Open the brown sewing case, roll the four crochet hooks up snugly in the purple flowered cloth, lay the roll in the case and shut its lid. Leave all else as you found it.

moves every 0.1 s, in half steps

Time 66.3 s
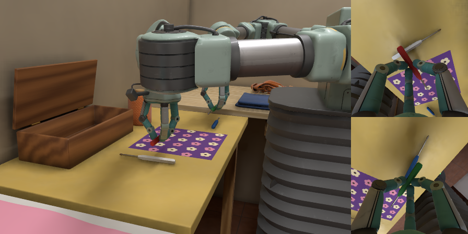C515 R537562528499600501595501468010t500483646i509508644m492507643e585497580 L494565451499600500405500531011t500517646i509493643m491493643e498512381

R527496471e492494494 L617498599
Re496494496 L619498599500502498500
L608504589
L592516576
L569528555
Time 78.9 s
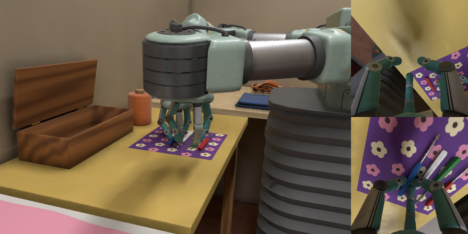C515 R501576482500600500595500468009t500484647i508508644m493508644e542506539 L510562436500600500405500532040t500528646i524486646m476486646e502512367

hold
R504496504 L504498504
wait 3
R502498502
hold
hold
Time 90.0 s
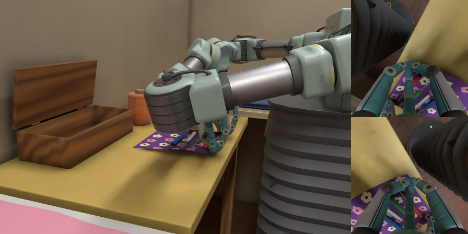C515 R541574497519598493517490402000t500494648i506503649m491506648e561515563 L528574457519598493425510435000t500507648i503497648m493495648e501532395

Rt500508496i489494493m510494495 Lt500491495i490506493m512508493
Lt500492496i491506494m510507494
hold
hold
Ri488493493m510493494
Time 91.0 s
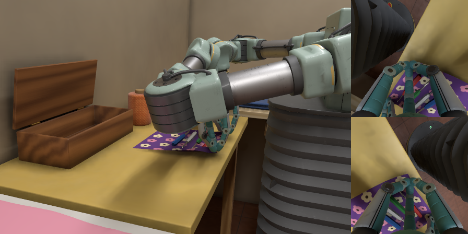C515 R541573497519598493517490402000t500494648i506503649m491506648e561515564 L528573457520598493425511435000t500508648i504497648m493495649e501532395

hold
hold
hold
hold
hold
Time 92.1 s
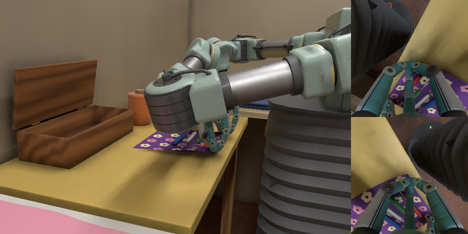C515 R541573497519598493517490402000t500494648i506503649m491506648e561515564 L528573457520598493425511435000t500508648i504497648m493495649e501532395

R512474495502500506500 L512474495502500506500
R498458500505500514500 L498458500505500514500
R476448509507502520500 L476450509507500520500
R457444514507500520500 L455444516507498520500
R445446519507500516500 L445448519505500516500
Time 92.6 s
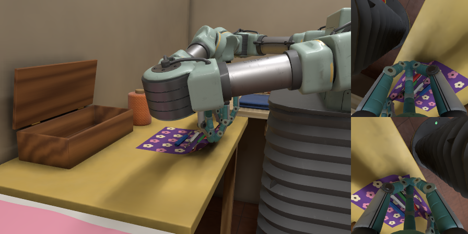C515 R539566498510599496518495402000t500494648i506503649m491506648e561509564 L525566458510599497424505435000t500508648i504497648m493495649e499525396

R437454521505500512500 L439454521505500512500
R433464523504500510500 L435464523502500510500
R431476525504500510500 L431476523502500510500
R429488525504500510500 L427488525502500510500
R429504525502500508500 L429506525504500508500
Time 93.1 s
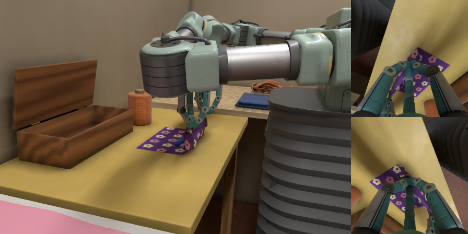C515 R524559503502600500518499402000t500494648i506503649m491506648e560502563 L511559463503600499424501435000t500508648i504497648m493495649e498516397

R431520523 L431520523502500506500
R437536521 L437536521
R443546521 L441546519
R453554518 L451554516
R463558514 L462558512
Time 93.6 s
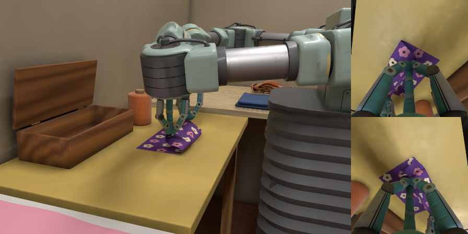C515 R510567508501600500518500402000t500494648i506503649m491506648e557506560 L497567468501600499424500435000t500508648i504497648m493495649e498518399

R474554509 L476552509
R486544505 L486544505
R494526500 L494526500
R500512500
R502502498500500502500 L502502498
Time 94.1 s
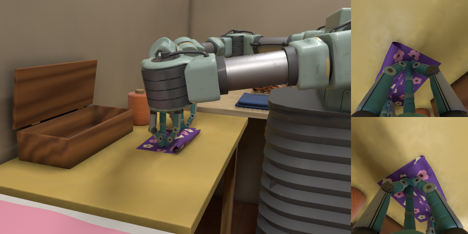C515 R507575509500600500518500402000t500494648i506503649m491506648e556511559 L493576469500600499424500435000t500508648i504497648m493495649e499523400

hold
hold
hold
hold
R502496500t500505496i491495494m507495495 L502496500t500494497i493504496m508506495
R502492500t500494498i502502497m498500497 L502492500t500504498i504498498m498500497
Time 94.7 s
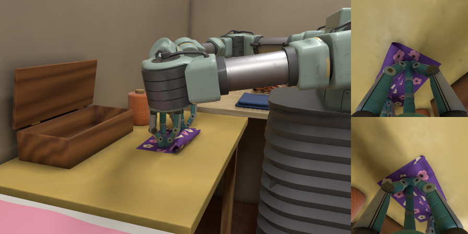C515 R507576509500600500518500402000t500494648i506503649m491506648e556511559 L493576469500600500424500435000t500508648i504497648m493495649e499523400

R502488500t500483499i514509498m488506499 L502488500t500515499i516491499m487494498
R502482498t500485499i518511499m485509500 L500484498t500515499i519489499m483491499
R502472498t500484500m486508501 L502472498t500516500
R500462498502498500500t500491500 L500460498500502500500m491495500
R492456502502482502500 L492456502500516502500
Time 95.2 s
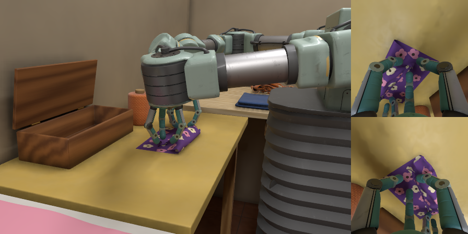C515 R507572509500600500518500402036t500474646i523513647m477513647e556509559 L493572469500600500424500435037t500527647i522487647m477487647e498521400

R482458507504464504500 L480458505500536504500t500501500e496468510
R469470513506440504500 L466470510500560508500
R457482516508422506500 L454482512498578510500
R451492518508412508500 L447492514499590512500
R449498520508408508500 L445498515499594512500
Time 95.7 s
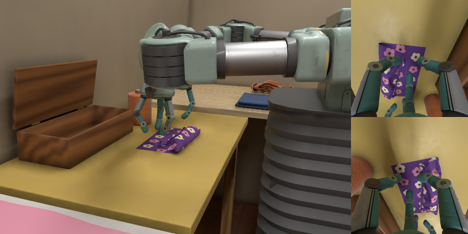C515 R499566512496600503557505418040t500472646i524514647m476514647e554502557 L486566472495600500404495472040t500528647i524486647m476486646e498513402

R451502520508408508500 L447502516499592512500
R453500520508412508500 L451502514498586510500
R465500516506430506500 L460502510498568508500
R476500511506452504500 L472498505498548506500
R488498505504474504500 L486498503500526504500
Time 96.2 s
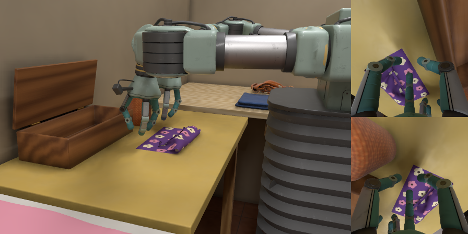C515 R490567516490599504592511462040t500472646i524514647m476514647e553499555 L475567475489599503405489528040t500528647i524486647m476486646e498509404

hold
hold
hold
R498520498500496500500 L504518498500498500500
R494542496500492500500 L504538496500494500500
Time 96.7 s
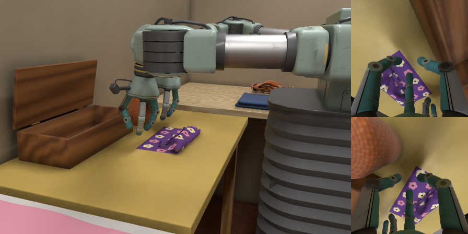C515 R489567516488599505594513467040t500472646i524514647m476514647e553499555 L475568475489599504406488533040t500528647i524486647m476486646e498509404

R494556496 L506554494500494500500
R496550498 L504550494500494502500
R500532498500498500500 L504534494
hold
L504502498500498500500
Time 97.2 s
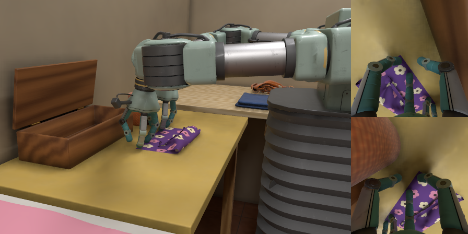C515 R488577516488599504595512471040t500472646i524514647m476514647e552505554 L475577474488599504405487530039t500528647i524487647m476486646e498515403

hold
Li501499500
hold
R502500498t500505500i495497500m505498500 L502502500t500495500i496501500m504501500
R502502496 L504502502
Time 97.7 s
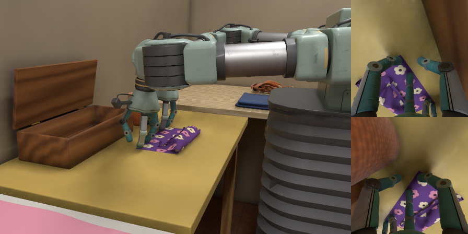C515 R488577516488599504595512471038t500473647i523513647m476513647e551505554 L475577474488599503405488529038t500527647i524487646m476487646e498515403

R504502492t500505500 L508502504t500495500
R504502490t500505500i495498500m505498500 L508502506t500495500i496502500m503502500
R504502490t500505500i495498500m504498500 L510502508t500495500i496502501m503501501
R504502490t500505500m504498500 L510502508t500495500m503501501
R504502490t500505500i496498500m504498500 L510502508t500495500i496501501m503501501
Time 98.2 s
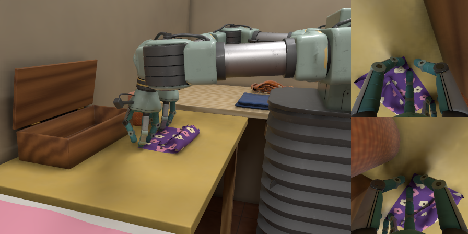C515 R488577514488599504595512471021t500481646i516509646m484510646e551505553 L476577475488599503405488529024t500519647i519491647m482490646e498515404

R504500490t500505500i496498500m503498500 L510504508t500495500i495501500m504502500
R506500490t500505500i496498500m503498500 L510504508t500495500i495501500m504502500
R506500490t500505500i496499500m503498500 L510504506t500495500i495501500m503502500
R504500490t500505500i496499501m503498501 L510502506t500495500i496501501m503502501
R504500492t500505500i496499501m503498501 L510502506t500495500i496501501m503501501
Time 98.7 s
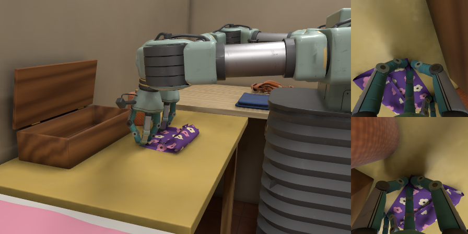C515 R489577512488599504595512471008t500489647i511505646m489506646e550506553 L478577476488599503405488529010t500511647i513495646m488493646e498515405

R504500492t500505500i496499501m503498501 L508502506t500495500i496500501m503501501
Rt500505500i496498500m504498500 Lt500495500i495501500m503502501
Rt500505500i495498500m504498500 Lt500495500i495501500m503502501
Rt500506500i495498500m504498500 Lt500494499i495501500m504502500
Rt500502499i496499500m505497500 Lt500493499i495501500m504503500
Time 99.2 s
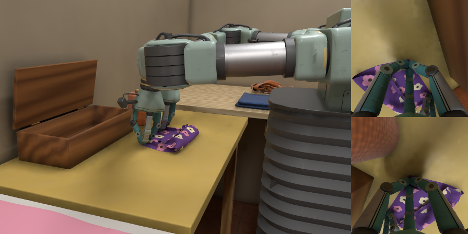C515 R489577511488599504595513471001t500492648i508504648m492505648e550505552 L478577477488599503405488529000t500507648i508497647m492495647e498515406

Ri498500499m506496499 Lt500497499i494502500m500500499
Rt500508496i493497496m506496496 Li494503499m500500499
Rt500513494i487494493m511494493 Lt500498498i493503499
Rt500517492i482491489m515491489 Lt500492496i493503496m507505497
Ri482491489m516490489 Lt500487493i488506492m513508493
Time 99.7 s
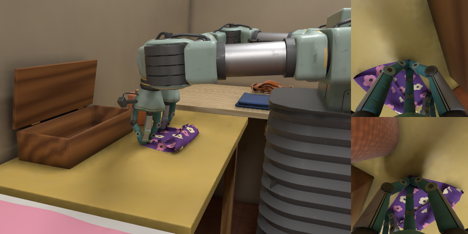C515 R489577511488599504595513471000t500493648i508504648m493505648e550505552 L478577477488599503405488529000t500506648i506497648m491495647e498515406

Rm516490489 Lt500483491i484508488m517510490
Lt500484492
R502500500 L504500500
R506488498 L508488500
R512472495 L512472497
R522450493 L522452493
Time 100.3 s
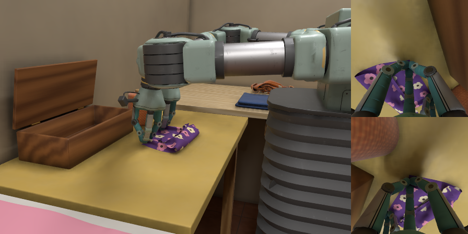C515 R490575511489599504595512471000t500494648i508504648m493505648e550505553 L479575477488599503405488529000t500505648i506497647m492494647e498515406

R532436491 L532438491
R540434488 L542434488
R545436486 L547436486e497470486
R551442484 L549440484500500500500e497476486
R555446481500500502500 L553446482500500502500e499476482
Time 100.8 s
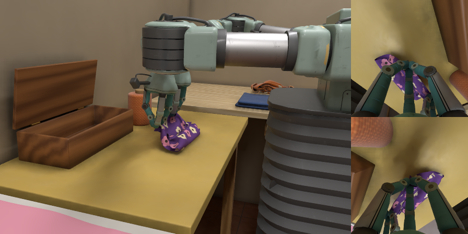C515 R499562508488599504595513471000t500494648i508504648m493505648e554496556 L488562474488599504405487529000t500505648i506497647m492494647e498507402

R561452481502500504500 L559452481502500504500e499476486
R565462479502500508500 L567462479502500508500e499480484
R569466479502500510500 L571468477502500510500e499486486
R573478477503500512500 L573476477503500512500
R573492477505500514500 L575492477505500512500
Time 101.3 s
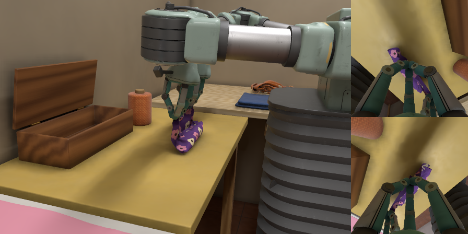C515 R512555504481598506594520471000t500494648i508504648m493505648e559491560 L502555470481598506406480529000t500505648i506496647m492494647e498503399

R573506477505500514500 L573506477505500514500
R571522477505500516500 L569522477505500516500
R567534479505500516500 L565534479505500518500
R557548481505500516500 L557546483505500516500
R545554486505500516500 L547554486505500516500e499524520
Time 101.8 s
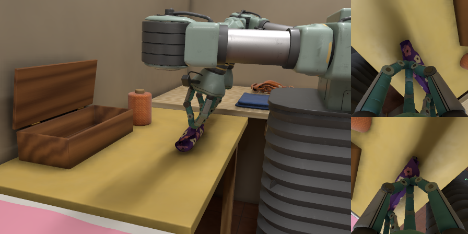C515 R525561500470595509591532472000t500494648i508504648m493505648e560493562 L515561466470595509409468528000t500505648i506496647m492494647e498505400

R534556488505500512500 L534556490505500512500e501516518
R522550493502500508500 L524552493502500508500
R514544493502500506500 L514544495
R510538496 L510536496500500502500e500504506
R506524498 L506524496
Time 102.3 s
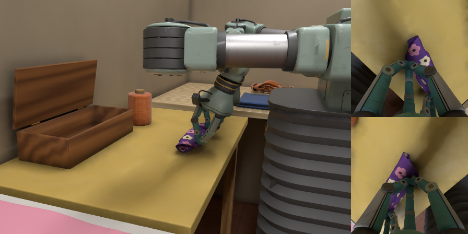C515 R529572499464593511589537472000t500494648i508504648m493505648e557500560 L519572465465593510411463527000t500505648i506496647m492494647e498509403

hold
hold
R502498498
hold
hold
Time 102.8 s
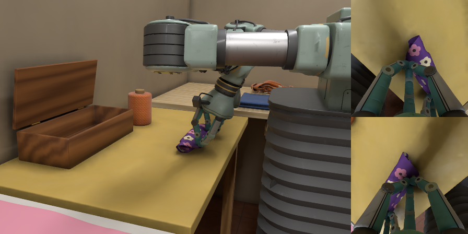C515 R529573499464593511589537473000t500494648i508504648m493505648e557501560 L519573465465593510411463527000t500505648i506496647m492494647e498508404

hold
R504496498t500512493i485492491m513492491 L504496498502500502500t500489493i487507491m513509492
R506494498t500500496i496498495m502498495 L506492498t500501497i497501496m503503496
R508490498t500489498i507505498m492504498 L506488498t500514500i508495499m493497499
R506484498t500486499i511507499m489506499 L506484498t500515500i512493500m490495500
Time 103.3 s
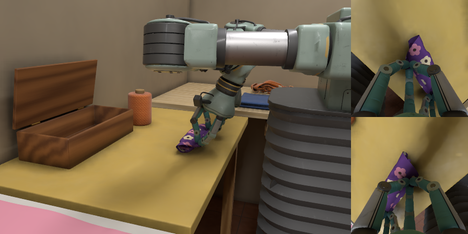C515 R530572499464593511589537473006t500489646i509505645m491506645e556501560 L519572465464593511411462527006t500512647i509495646m490494645e498507404

R506472498t500486501i513508501m488507501 L506472498t500514500i512492501m489494501
R502462500500500498500t500493500i508504501m493504501 L502462498498500498500t500506499i507495501m493497501
R491464512497498488500t500498500i503502501 L486464495493502488500i503498500m497499500
R477474527493498474500 L465474490491502474500
R464482542488496458500i499500500 L445482484486504459500
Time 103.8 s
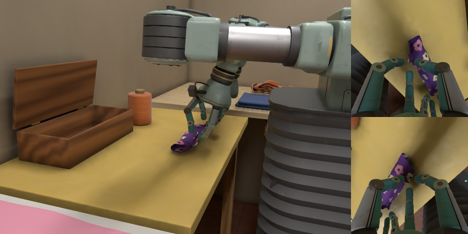C515 R528566501473596509592529473027t500479646i519511647m482511646e559497562 L517566464472596508409471529026t500521646i518489647m481490646e498504401

R456484550484496449500 L435486483484504449500
R460484544484496455500 L441486485488504452500
R469486531486496465500 L455488488492504464500
R485490517 L476490491495502480500
hold
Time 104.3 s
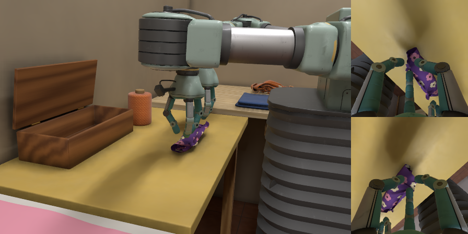C515 R522564509499600500596501474026t500479647i518511647m482511646e563496565 L507564461499600500405499533026t500521646i518489647m481490646e497505391

hold
L502498500500500500500
L502498500
hold
R500502500500490500500t500491500i508504500m493504500 L500502500500512500500t500509500i508496500m493495500
R498506500502470500500t500483500i515508500m485508500 L496506500500532500500t500517500i515492500m485491500
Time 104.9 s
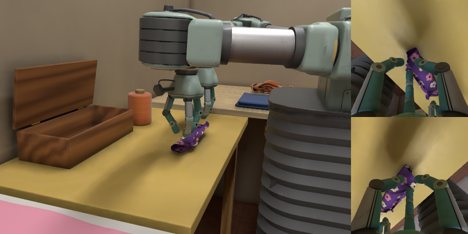C515 R522564509499600500597501475029t500477647i519511647m481511646e563496565 L507564461500600500406500534029t500522646i519489647m480489646e497504391

R496512502502448500500t500484500i515508500m486508500 L492512502500556500500t500517500i514492500
R492518502500432500500i510506500m490506500 L488516503500572500500
R494528502500436500500t500496500 L488528503500570500500t500504500
R496542500500452500500 L492540500500552500500
R500550498500472500500 L496550500500532500500
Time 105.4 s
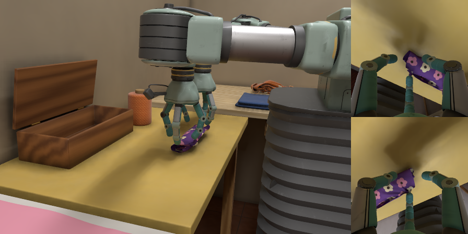C515 R520569510500600500599500515061t500461647i534519647m467519646e562497565 L505569461500600500429500570061t500539647i533481647m467481646e497504392

R500552498 L498552500
R500540498 L502542498
R502522500 L502524500
R502508500
hold
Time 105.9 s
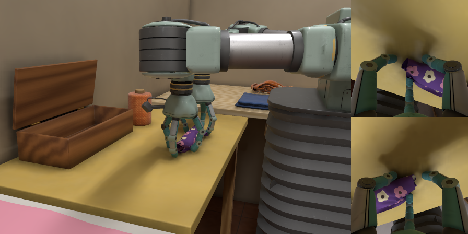C515 R520577509500600500598500520062t500461647i534519647m466520646e561502564 L504577462500600500434500575062t500539647i534481646m467481646e497509392

hold
hold
hold
R502500498t500503500i498499500m502499500 L502500500t500498500i498501500m502501500
R500500496t500505500i496498500m504498500 L502500502t500495500i496502500m504502500
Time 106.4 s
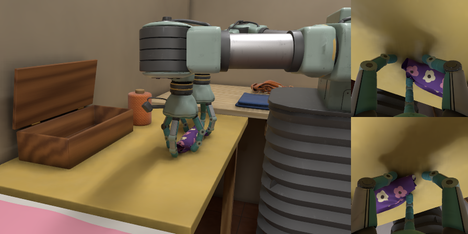C515 R520577509500600500598500520061t500461647i534519647m467520646e561502564 L504577462500600500433500575061t500539647i534481646m467481646e497509393

Rt500505500
Rt500505500i496498500m504497500 Lt500495500i496502500m504502500
Rt500505500i496498500m504497500 L502500500t500495500i496502500m504502500
Rt500505500i496498500 Lt500495500i496502500m504502500
Rt500505500i496498500m504498500 Lt500495500i496502500m504502500
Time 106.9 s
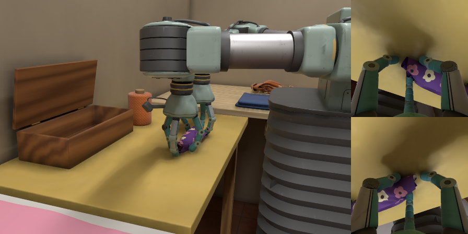C515 R520577509500600500598500520049t500469647i530517647m472516646e561502564 L504577462500600500433500575049t500532647i529483646m472483646e497509393

Rt500505500i496498500m504498500 Lt500495500i496502500m503502500
Rt500505500i496497500m504498500 Lt500495500i496502500m503503500
Rt500505500i496497500m504498500 Lt500495500i496502500m503502500
R502500498t500505500i496497500m504498500 Lt500495500i496502500m504502500
Rt500505500i496498500m504498500 Lt500495500i496502500m504502500
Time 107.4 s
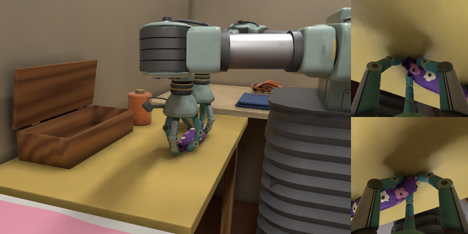C515 R520577509500600500598500520037t500476647i525514646m477514646e561502564 L504577462500600500433500575037t500525647i524486646m477486646e497509393

Rt500505500i496498500m504498500 Lt500495500i496503500
Rt500505500i496498500m504497500 Lt500495500i496503500m504502500
R504500498t500506500i496498500 Lt500495500i496503500m504502500
Rt500506500i496498500m504497500 Lt500495500i496502500m504502500
R504500498t500506500i496498500m504498500 Lt500495500i496502500m504502500
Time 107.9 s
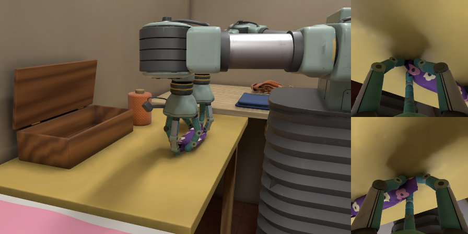C515 R520577509499600500598501520024t500483647i519511646m482511646e561502564 L504577462500600500433500575025t500519647i518490646m482489646e497509393

Rt500506499i496497500m504498500 L504500500t500495500i496502500m504503500
Rt500506499i496497500m504498500 Lt500495500i496502500
Rt500506500i496497500m504497500 Lt500494500i496502500m504503500
Ri496498500m504498500 Lt500494500i496503500m504502500
Rt500505500i496498500m504498500 Lt500494500i496503500m504502500
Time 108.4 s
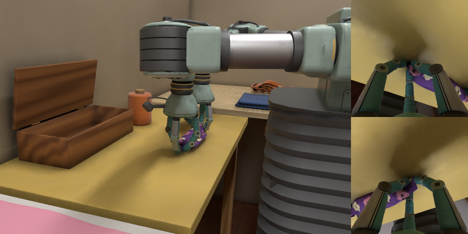C515 R520577509500600500598500520011t500491647i514508647m487508647e561502564 L504577462500600500433500575012t500511647i513492647m487492647e497509393

R502498498t500505500i495498500m504497500 Lt500494500i496503500m504502500
R502496498t500506500i496498500m504497500 L504498498t500494500i495502500m504503500
R502486498t500506500i495498500m505497500 L504486498t500494500i495502500m504503500
R502474498i495497500m506496499 L504474498t500493499i495503500m505503500
R502462498t500503498i495497499m507495498 L502462500i494504499m506504499
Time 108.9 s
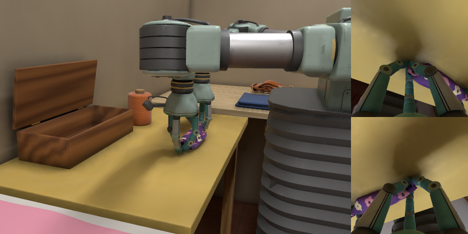C515 R520576509500600500598500520004t500495649i510506648m489507649e561501564 L504576462500600500433500575003t500506649i509494648m490494648e497508393

R502458498i493496499m503497498 L502458500t500497498i493505499m507505499
R502458498i493495499 L502460500t500492496i493505496m507505496
R502462498i495497498 L502464500t500485493i485509491m515509491
R502474498t500510495i490494493m511493494 L502474498t500479489i479513485m521513485
Rt500516491i484490488m518489489 Lt500478487i477515483m523514483
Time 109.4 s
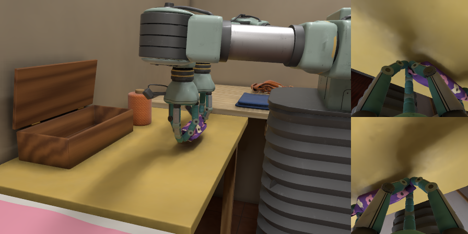C515 R520568508500600500598500520003t500494648i508505649m490506648e561496564 L505568463500600500433500575002t500506649i507493649m492493649e497503393

Rt500520488i478487483m524486484 Lm523515483
hold
Rt500519489
hold
hold
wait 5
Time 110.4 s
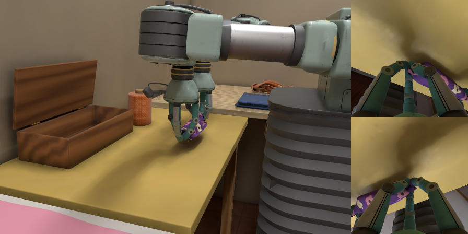C515 R520568508500600500598500520001t500495648i508506648m491507648e561496564 L505568462500600500433500575001t500505649i507493649m492493649e497502393

hold
hold
hold
hold
hold
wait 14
